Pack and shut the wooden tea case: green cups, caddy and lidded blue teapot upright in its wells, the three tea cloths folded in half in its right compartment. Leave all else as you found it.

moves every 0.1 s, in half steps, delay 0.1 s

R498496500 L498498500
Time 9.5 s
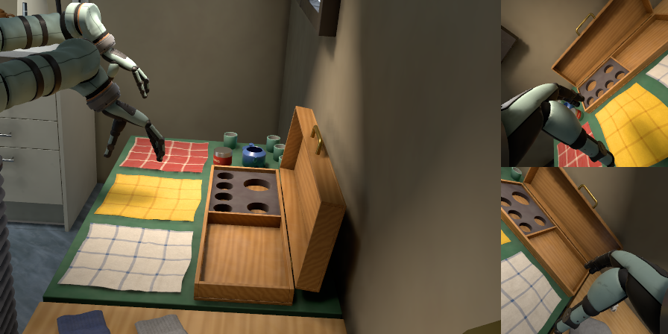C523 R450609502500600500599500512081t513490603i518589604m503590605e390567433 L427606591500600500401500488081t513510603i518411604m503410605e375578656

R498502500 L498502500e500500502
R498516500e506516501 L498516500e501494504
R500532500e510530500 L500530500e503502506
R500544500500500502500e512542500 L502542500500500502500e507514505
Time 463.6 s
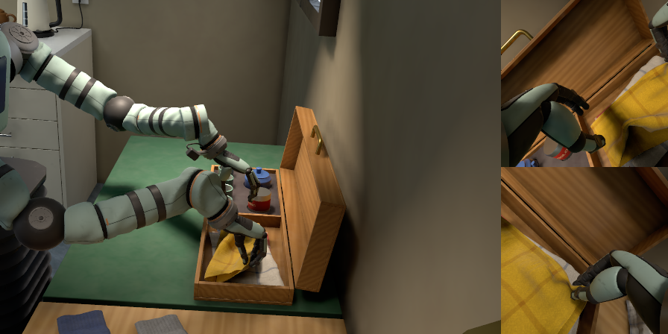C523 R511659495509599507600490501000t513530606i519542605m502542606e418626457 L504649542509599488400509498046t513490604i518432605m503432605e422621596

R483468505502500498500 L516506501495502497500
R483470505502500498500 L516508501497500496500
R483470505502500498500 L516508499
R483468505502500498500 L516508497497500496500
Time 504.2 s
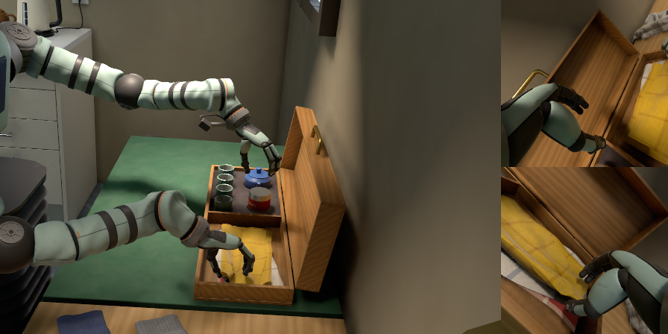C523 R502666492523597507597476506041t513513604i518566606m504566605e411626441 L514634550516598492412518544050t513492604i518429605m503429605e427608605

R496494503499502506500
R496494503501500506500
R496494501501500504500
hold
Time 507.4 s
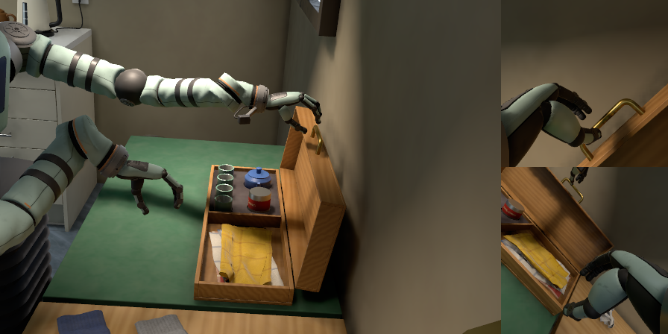C523 R465631493530595503595469509050t512508605i518571606m503571605e401619424 L542605556570571501429570499026t513480605i518442606m503442605e430601593

hold
L496498501
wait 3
R496498503
hold
R498496502
hold
hold
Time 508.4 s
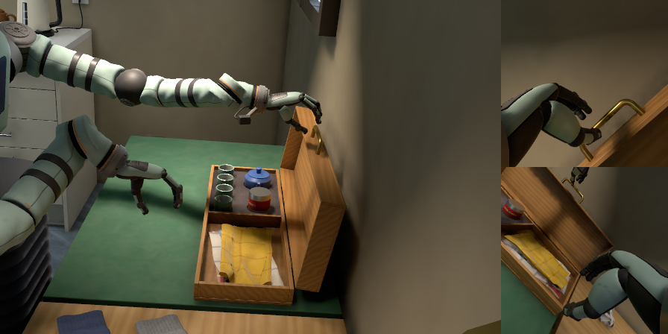C523 R465631493530595503595470509050t512508605i518571606m503571605e401619424 L542605556570571501429570499026t513480605i518442606m503442605e430601593

L498496502
L500498502
L502502502
L502504502
L502502502
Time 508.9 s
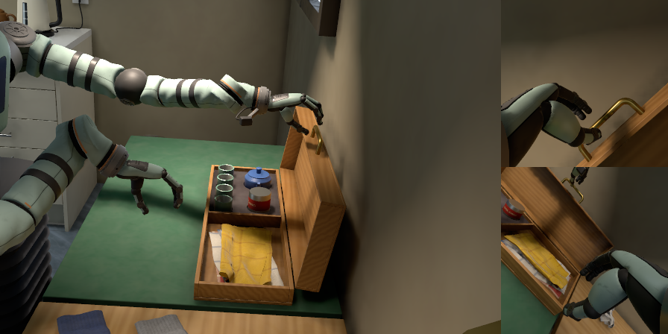C523 R465631493530595503595470509050t512508605i518571606m503571605e401619424 L543606556570571501429570499026t513480605i518442606m503442605e431601592

L505504503
L505504503
L505504503
L504504501
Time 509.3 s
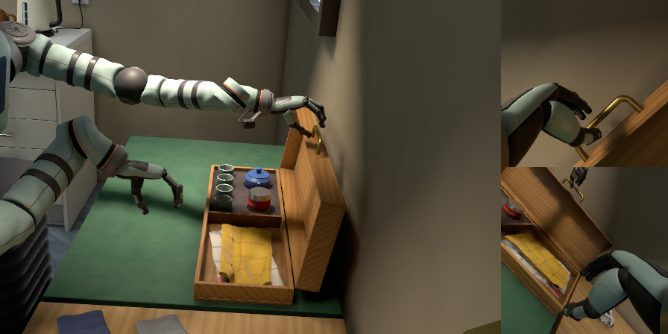C523 R465631493530595503595470509050t512508605i518571606m503571605e401619424 L545608556570571501429570499026t513480605i518442606m503442605e431599590

L504504501
L504504501
L502504502
L502502502500500498500
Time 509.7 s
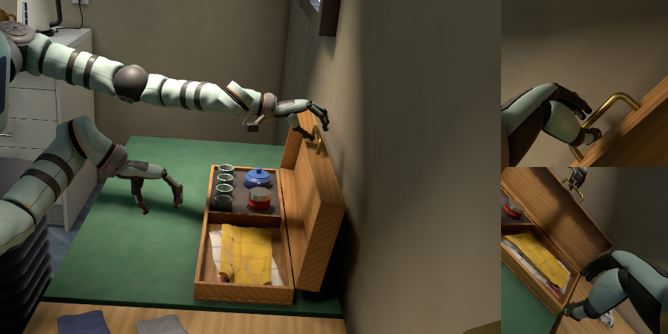C523 R465631493530595503595470509050t512508605i518571606m503571605e401619424 L547610556570571501429570499026t513480605i518442606m503442605e431597586

L502502502
L501502504
L499502504
hold
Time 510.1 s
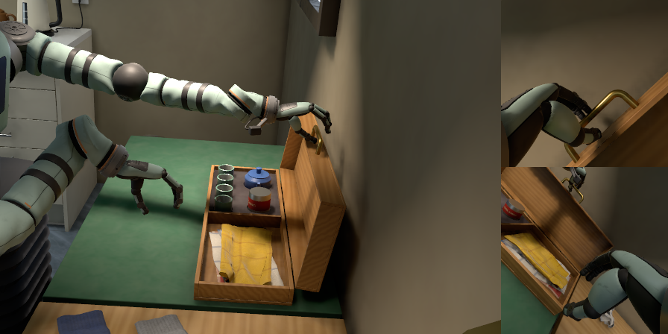C523 R465631493530595503595470509050t512508605i518571606m503571605e401619424 L548611556571571501429571499026t513480605i518442606m503442605e431595583

hold
L494496503
hold
hold
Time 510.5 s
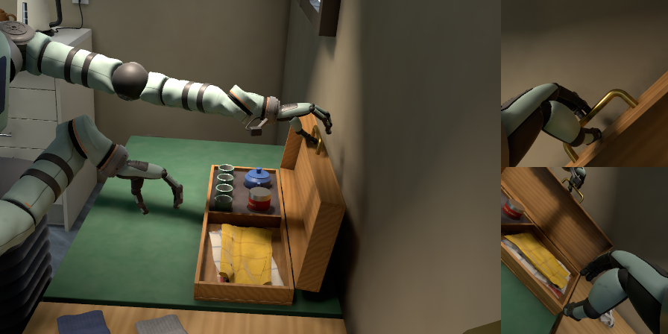C523 R465631493530595503595470509050t512508605i518571606m503571605e401619424 L548611556571571501429571499026t513480605i518442606m503442605e431595583

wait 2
Lt500495500i500506500m500505500
Lt500494500
Li500506500m500505500
Lt500495500i500507500m500505500
Lt500495500i500506500m500505500
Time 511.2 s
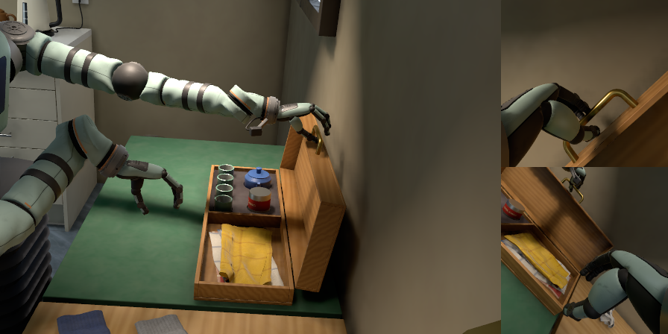C523 R465631493530595503595470509050t512508605i518571606m503571605e401619424 L548611556571571501429571499015t513474605i518447606m503447605e431595583

Lt500495500i500507500m500505500
Lt500495500i500507500m500505500
Lt500495500i500506500m500505500
Lt500495500m500506500
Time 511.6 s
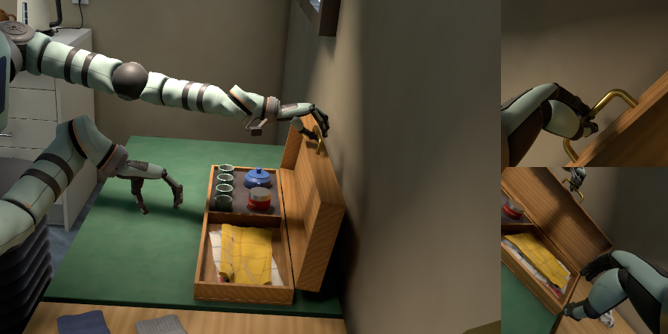C523 R465631493530595503595470509050t512508605i518571606m503571605e401619424 L548611556571571501429571499003t513469605i518455606m503452606e431595583

Lt500497499i499504499m500501499
Lt501490496i499508497m500502498
Lt502482492i498512494m500503497
Lt502479491i498514494m500505498
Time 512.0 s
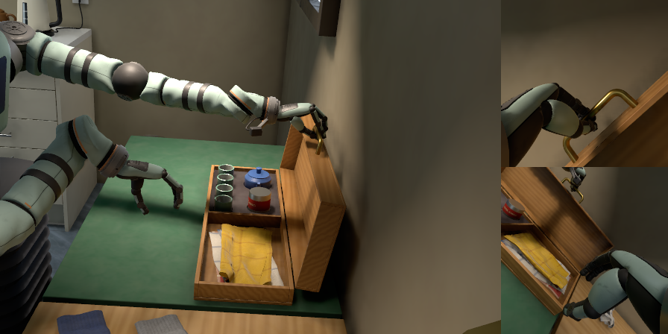C523 R465631493530595503595470509050t512508605i518571606m503571605e401619424 L549611556571571501429571499000t513466604i517458605m503457604e431595583

Lt502481491
Lt503482492
hold
hold
Li495513494
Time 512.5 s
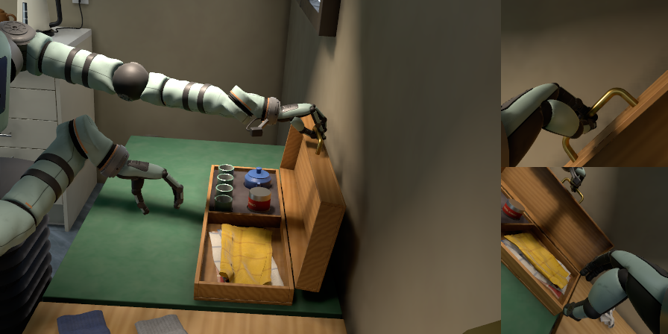C523 R465631493530595503595470509050t512508605i518571606m503571605e401619424 L549612557571571501429571499000t514465604i521459605m503460603e431595583

hold
hold
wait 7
L488492504
L486492502
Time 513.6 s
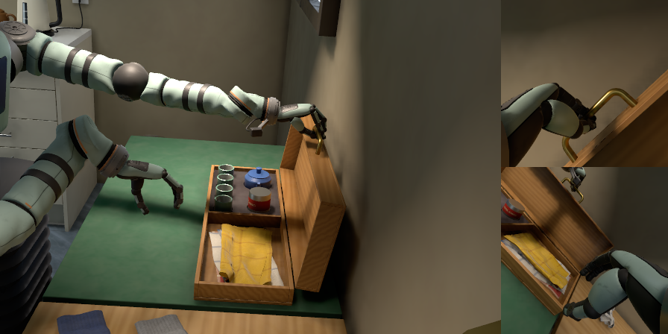C523 R465631493530595503595470509050t512508605i518571606m503571605e401619424 L549612556571571501429571499000t513465604i518458605m503460603e431596584

L484490503
L480490503
L480490503
L482490503
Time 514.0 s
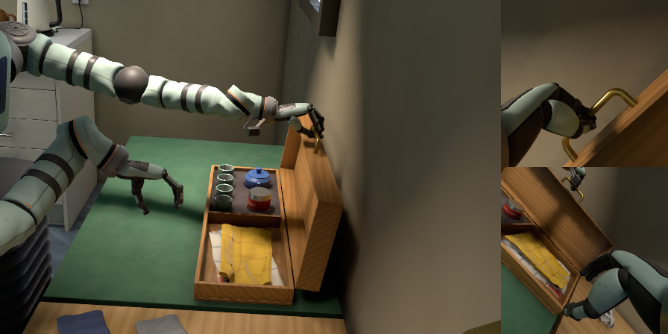C523 R465632493530595503595470509050t512508605i518571606m503571605e401619424 L546611556571571501429571499000t513465604i518458605m503460603e431599588

L482490503
L482490503
L482490503
L482490503
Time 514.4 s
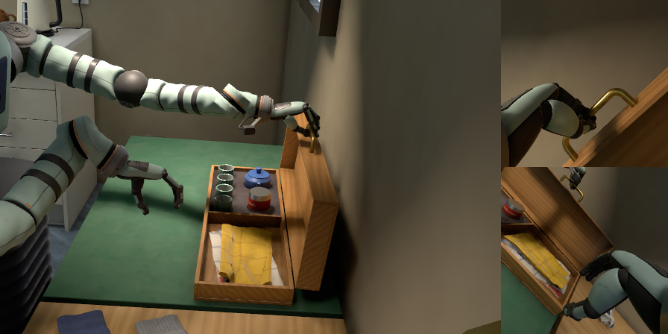C523 R465632493530595503595470509050t512508605i518571606m503571605e401619424 L544611556571571501429571499000t513466604i518458605m503460603e430602591

L482490503
L482490503
L480488503
L480488503
